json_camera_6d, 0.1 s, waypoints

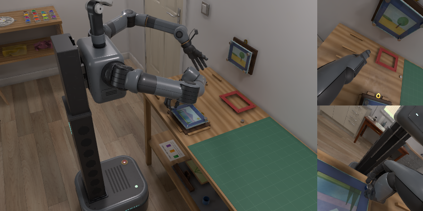R 84 7 1636, 0 79 62, -96 18 -23, 16, tips 15 30 124, 25 62 125, 6 63 125, -13 41 57. L 245 -239 1674, 29 90 -34, -45 -19 -87, 27, tips 58 -103 74, 33 -140 101, 6 -153 101, -22 -144 97. Base. Camera 1867, 0 -79 -61
{"right": {"position": [0.084, 0.007, 1.636], "rotation": [0.296, 0.590, -0.751, -0.955, 0.183, -0.232], "gripper": 0.016, "thumb": [0.015, 0.030, 0.124], "index": [0.025, 0.062, 0.125], "middle": [0.006, 0.063, 0.125], "ring": [-0.013, 0.041, 0.057]}, "left": {"position": [0.245, -0.239, 1.674], "rotation": [0.847, -0.404, -0.347, -0.448, -0.188, -0.874], "gripper": 0.027, "thumb": [0.058, -0.103, 0.074], "index": [0.033, -0.140, 0.101], "middle": [0.006, -0.153, 0.101], "ring": [-0.022, -0.144, 0.097]}, "base": [0.000, 0.000, 0.000]}

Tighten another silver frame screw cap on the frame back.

{"right": {"position": [0.084, 0.006, 1.637], "rotation": [0.529, 0.524, -0.667, -0.849, 0.324, -0.418], "gripper": 0.022, "thumb": [0.015, 0.026, 0.123], "index": [0.026, 0.067, 0.124], "middle": [0.006, 0.068, 0.124], "ring": [-0.013, 0.041, 0.059]}, "left": {"position": [0.245, -0.240, 1.675], "rotation": [0.847, -0.404, -0.347, -0.448, -0.188, -0.874], "gripper": 0.026, "thumb": [0.059, -0.103, 0.074], "index": [0.034, -0.142, 0.097], "middle": [0.006, -0.152, 0.102], "ring": [-0.022, -0.144, 0.097]}, "base": [0.000, 0.000, 0.000]}
